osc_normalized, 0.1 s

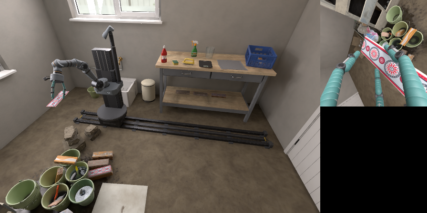R 722 -55 953, 69 15 -71, -16 -92 -35, 88. Base. Camera 1664 1014 1704, -78 -13 -61, -17 99 0

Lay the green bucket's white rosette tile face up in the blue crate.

[0.002, 0.000, 0.059, 0.000, 0.000, 0.000, -0.15, 0.000, 0.000, 0.000]
